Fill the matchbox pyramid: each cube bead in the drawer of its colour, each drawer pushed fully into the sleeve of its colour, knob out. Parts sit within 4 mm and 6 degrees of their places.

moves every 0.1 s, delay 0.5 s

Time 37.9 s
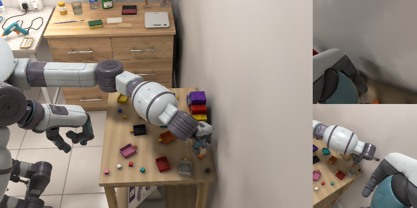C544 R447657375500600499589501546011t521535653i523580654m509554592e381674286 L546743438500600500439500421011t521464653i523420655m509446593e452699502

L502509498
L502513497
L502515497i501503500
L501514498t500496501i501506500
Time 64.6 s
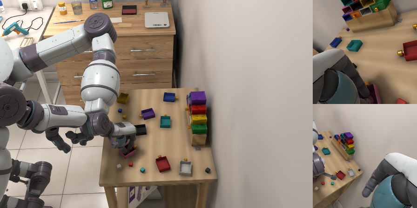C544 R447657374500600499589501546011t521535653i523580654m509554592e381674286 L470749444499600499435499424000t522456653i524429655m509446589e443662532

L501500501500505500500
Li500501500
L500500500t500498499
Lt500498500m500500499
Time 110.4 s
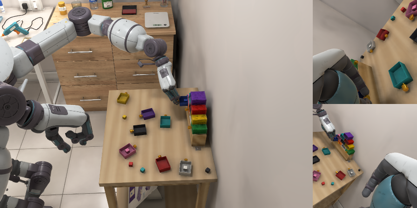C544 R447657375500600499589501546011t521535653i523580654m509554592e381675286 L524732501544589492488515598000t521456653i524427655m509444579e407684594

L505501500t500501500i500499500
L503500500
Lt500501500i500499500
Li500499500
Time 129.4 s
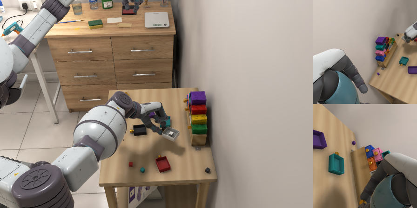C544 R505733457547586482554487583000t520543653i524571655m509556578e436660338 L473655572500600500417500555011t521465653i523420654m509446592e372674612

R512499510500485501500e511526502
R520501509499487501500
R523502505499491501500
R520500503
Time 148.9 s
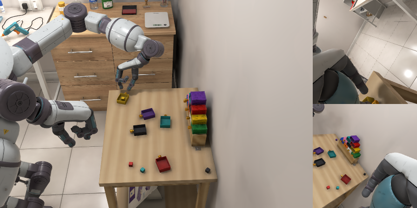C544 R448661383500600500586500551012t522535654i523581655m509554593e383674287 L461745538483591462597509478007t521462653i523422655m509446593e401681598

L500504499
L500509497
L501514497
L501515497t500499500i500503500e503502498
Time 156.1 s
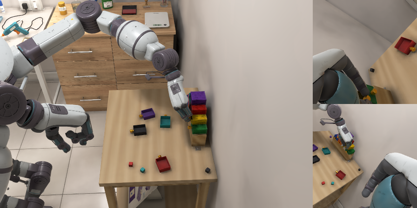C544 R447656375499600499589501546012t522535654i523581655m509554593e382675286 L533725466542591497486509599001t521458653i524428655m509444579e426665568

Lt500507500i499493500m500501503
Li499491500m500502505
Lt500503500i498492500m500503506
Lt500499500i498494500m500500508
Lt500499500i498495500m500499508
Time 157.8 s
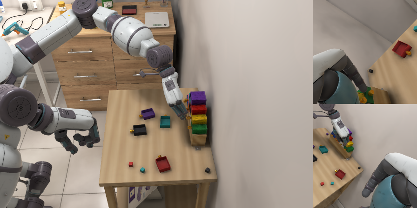C544 R450667380499600499592501539012t522535654i523581655m509554593e384676286 L526721470541591499482509598013t521464653i523417655m509446593e420660573

R516551529500511499500 L478470548499490507500e473509524
R516550529500511500500 L478469548499490506500e475512522
R517550529500511500500 L478469548499489506500e474508520
R516551529500511499500 L478471548499489506500e475508518
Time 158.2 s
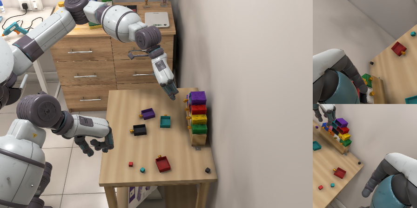C544 R457688393499600499597501525012t522535654i523581655m509554593e391680289 L515709489534594504468508594012t521464653i523419655m509446593e408663588

R516551529500511499500 L478469548499489506500e478507515
R516549528500510499500 L478469548498489506500e478506514
R515546527500510499500 L478469548498489506500e481508512
R513542524500509499500 L478470548498490506500e480505511
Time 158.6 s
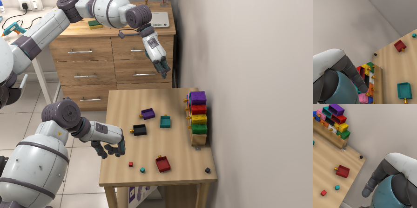C544 R463709405499600499600501509012t522535654i523581655m509554593e403683296 L505696508526596506453507588012t521464653i523419655m509446593e396668598

R510531518500507500500 L478470548498490506500e484506509
R507519511500504500500 L477468548498489505500e485505508
R503508505 L477470549498489506500e484500507
L477469548497490505500e487502506
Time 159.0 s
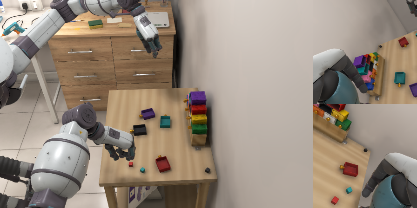C544 R469730417499600500600501493012t522535654i523581655m509554593e418689307 L495683528517598507439505579012t521464653i523419655m509446593e385671605

L479470545497490505500
L482476541498491505500
L487482530498494503500
L492488519499496502500
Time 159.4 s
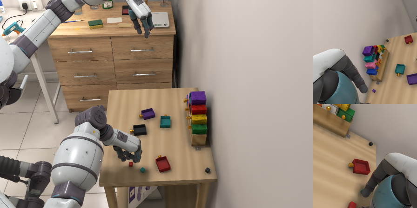C544 R473743425499600500599501483012t522535654i523581655m509554593e427695316 L486672546510599505429503571012t521464653i523419655m509446593e377674610

L496495509
hold
hold
R500505501
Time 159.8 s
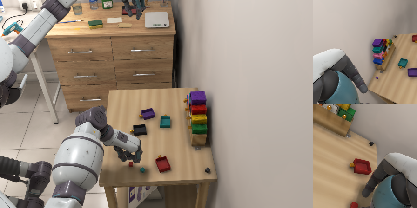C544 R474744426500600500598500483012t522535654i523581655m509554593e427696316 L475659567502600501418501558012t521464653i523419655m509446593e372674612

R500509503
R500514504499500500500
R501515503t500503500i500497500
R501514501t500507500i501494500e501504501
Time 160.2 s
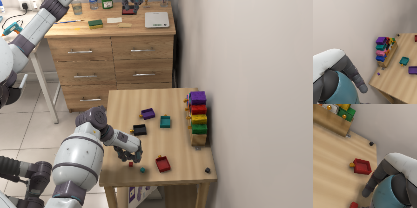C544 R474744426500600500598500483012t522535654i523581655m509554593e427696316 L473655572500600500416501555012t521464653i523419655m509446593e371674612

R500511500i501493500
R500506500t500506500i501493500
Rt500502499i500497499
Rt500505498i500495498m500500498
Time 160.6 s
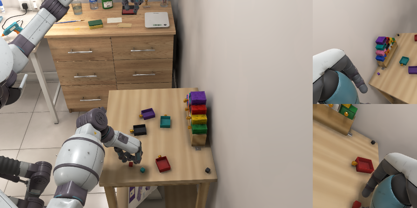C544 R474747427500600500598500483012t522535654i523581655m509554593e428697317 L473655572500600500416500555012t521464653i523419655m509446593e371674612

Rt501506498i501494498m500499496
Rt501507498
Rm500500496
Ri501494498m500500496
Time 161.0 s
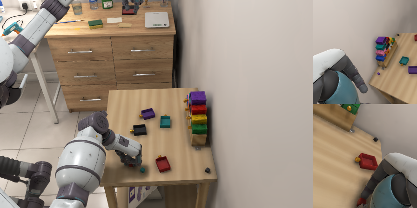C544 R474752427500600499598500483003t522541654i524575656m509554593e429699318 L473656572500600500416500555012t521464653i523419655m509446593e371674612

Rm500500496
R500499500m500500496
R500494500
R501487500500501500500m500500497
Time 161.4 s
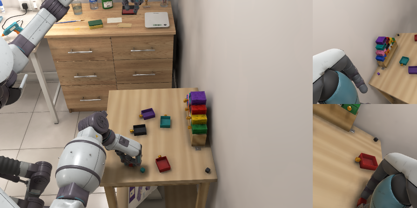C544 R474752427500600499598500483002t521542653i524574655m509554590e429699318 L473656572500600500416500555012t521464653i523419655m509446593e371674612

R506479500500503500500
R513476500500506500500m500501498
R525481500500512500500e512487514
R537489499500517500500e517491522
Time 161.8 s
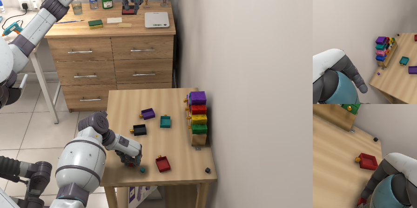C544 R474752427500600499598500483001t522542653i524574655m509554585e429699318 L473656572500600500416500555012t521464653i523419655m509446593e371674612

R547497499500521500500e521498528
R551501498500523500500e522501531
R546505498499521499500e519497528
R537506499499518499500e515485525
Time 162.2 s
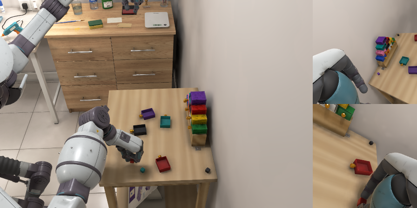C544 R477745427500600499598500478002t522542653i524574655m509554582e430696319 L473655572500600500416500555012t521464653i523419655m509446593e371674612

R524505500500512499500e510487518 L499499500
R515502500500507499500
R507502499500503499500
hold
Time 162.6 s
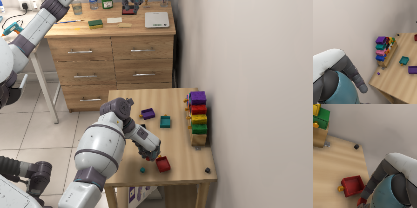C544 R495742427499600500587501451002t522542653i524574655m509555581e438694330 L473656572500600500416500555012t521464653i523419655m509446593e371674612

hold
hold
R500503500499500499500
R500507500
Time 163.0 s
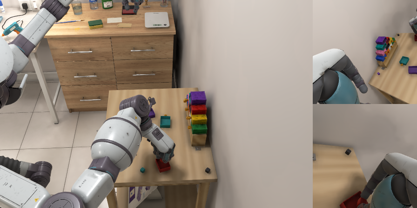C544 R506744427499600500576501435002t522542653i524574655m509555581e442690338 L473655572500600500416500555012t521464653i523419655m509446593e371674612

R499511500
R499511500t501504499i501495499
R499509500t500501500i500498500
R500507500t500499500i500501500
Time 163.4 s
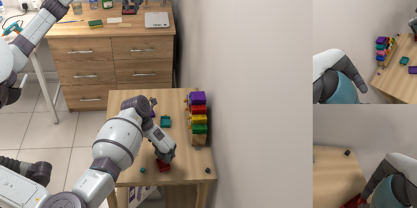C544 R507744427500600500576500435002t522542653i524574655m509555581e442691338 L473655572500600500416500555012t521464653i523419655m509446593e371674612

hold
R500502500t500499500
Rt500499500i500501500
Rt500498500i499502500
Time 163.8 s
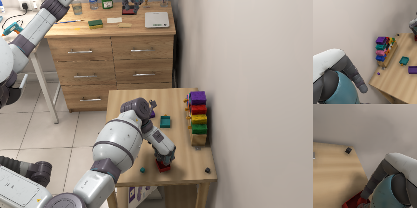C544 R507748427500600499576499435002t522542653i524574655m509555581e443693338 L473655572500600500416500555012t521464653i523419655m509446593e371674612

hold
hold
Ri500501500
hold
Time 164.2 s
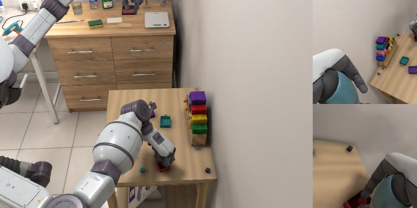C544 R507750427500600499576499435004t521540653i524575655m509555581e443694338 L473655572500600500416500555012t521464653i523419655m509446593e371674612

Ri500502500
hold
R500500500500501500500t500501500i500499500m500499512
R500501500501503500500t500504500i500496500
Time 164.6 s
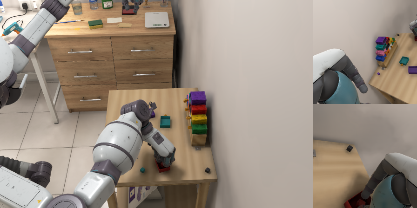C544 R507750427500600499576499435006t521539653i524576655m509555581e443694338 L473655572500600500416500555012t521464653i523419655m509446593e371674612

R500502500501505501500e502498503
R500502500500506501500t500501500i500498500
R500500500500507500500t500501500i500499500m500501499e503493506
R500499500500505500500m500500497
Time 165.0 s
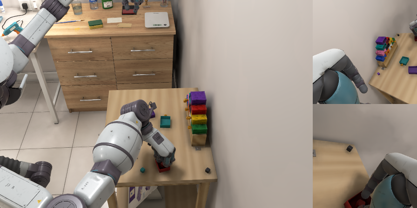C544 R507750427500600499576499435006t521539653i524577655m509555581e443694338 L473655572500600500416500555012t521464653i523419655m509446593e371674612

R500499500500504500500e502492505
R499501500500510500500t500501500i500498500e504487509
R500500501500519500500m500500499e508475520
R500500501500529500500t500501500e510465529
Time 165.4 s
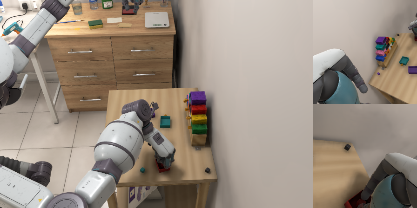C544 R507751427500600500572500430001t521542653i524574655m509554593e443693340 L473655572500600500416500555012t521464653i523419655m509446593e371674612

R500499501500536500500e510460535
R500499501500534500500t500502499e509464536
R500498501499526501500m500500499e505471528
R500498500499515501500i500498499
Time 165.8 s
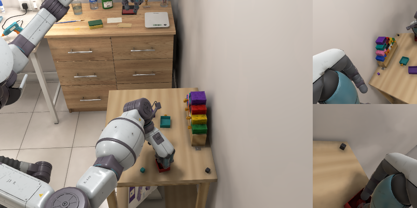C544 R507750427500600500564500423000t521543653i524573655m509554590e444689342 L473655572500600500416500555012t521464653i523419655m509446593e371674612

hold
hold
hold
Rt500500501i500501501m500500504
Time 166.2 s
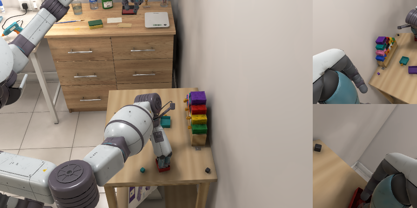C544 R506750427501600500524500403000t521543653i524573655m509554590e448675355 L473656572500600500416500555012t521464653i523419655m509446593e371674612

R500499500t500499500i500501500e499495500
R500494500t500498500i500501500e497486502
R501487500t500498500i499502500e496478505
R506481499500497498500t500495501i499506501e495478503
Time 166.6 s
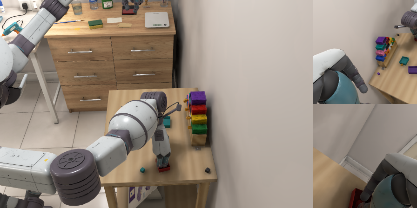C544 R506750427500600499510499401000t521544652i524571654m509554589e449671359 L473655572500600500416500555012t521464653i523419655m509446593e371674612

R513480497501494496500t500493500i499509500e494483497
R524487494501490494500t500494500i499507500
R535492492502485491500
R543499489503481489500e493501481
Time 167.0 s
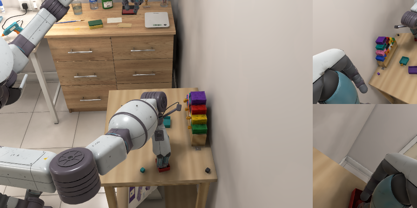C544 R506750427500600499511499401000t521544653i524571655m509554592e448669359 L473656572500600500416500555012t521464653i523419655m509446593e371674612

R549501487504479487500e491504475
R551503487506478486500e492509474
R549506487506479487500e491514471
R543507488506481489500e493516475
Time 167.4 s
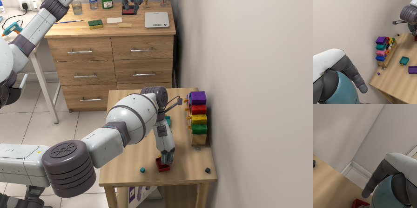C544 R511742426504600500516500401008t521538653i523578655m509554593e446662359 L473655572500600500416500555012t521464653i523419655m509446593e371674612

R535507490506485491500e494515479
R525505493505490493500
R515503495503494495500
R506502498502497497500
